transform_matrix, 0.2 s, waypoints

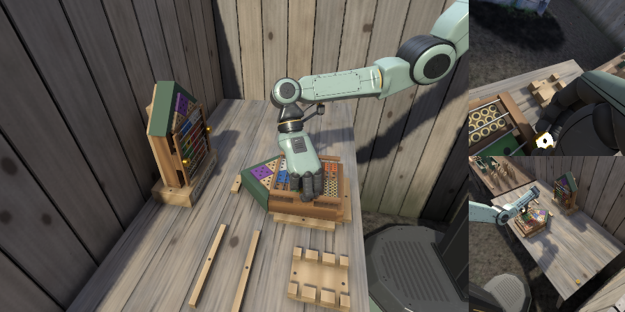R 620 208 113, -1 -1 -100, -26 97 -1, 19, tips 19 37 148, 31 74 149, 8 75 149, -13 50 68. Base. Camera 698 751 637, 15 -79 -59, -99 -11 -10
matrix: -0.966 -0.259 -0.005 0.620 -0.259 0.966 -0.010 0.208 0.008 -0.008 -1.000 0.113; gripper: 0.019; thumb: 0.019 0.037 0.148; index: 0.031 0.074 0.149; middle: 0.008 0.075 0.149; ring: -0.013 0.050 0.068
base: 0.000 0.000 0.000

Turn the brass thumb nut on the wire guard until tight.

matrix: -0.999 0.053 -0.001 0.618 0.053 0.999 -0.003 0.209 0.001 -0.003 -1.000 0.113; gripper: 0.005; thumb: 0.021 0.049 0.145; index: 0.030 0.071 0.148; middle: 0.008 0.071 0.148; ring: -0.013 0.052 0.068
